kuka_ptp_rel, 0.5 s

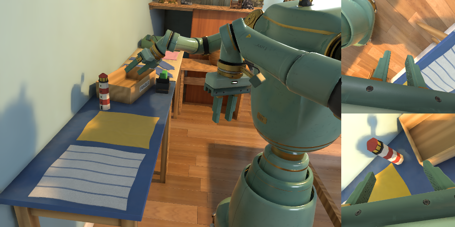R joints 40 58 -31 119 55 -99 -59, 563 -393 181, 67 -29 -68, -65 -68 -35, 90. L joints 100 46 -82 125 133 -118 36, 409 170 229, 1 -1 -100, 99 12 1, 29. Torso joints 265. Base. Camera 733 759 555, -26 -86 -44, -96 26 6

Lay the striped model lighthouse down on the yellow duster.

R: PTP_REL {A1 5.33, A2 -6.17, A3 -12.54, A4 -11.64, A5 -21.64, A6 13.95, A7 -24.45}
R: GRIP(86.0)
L: PTP_REL {A1 -2.79, A2 3.39, A3 1.63, A4 0.74, A5 -0.86, A6 -1.13, A7 -9.39}
L: GRIP(23.9)
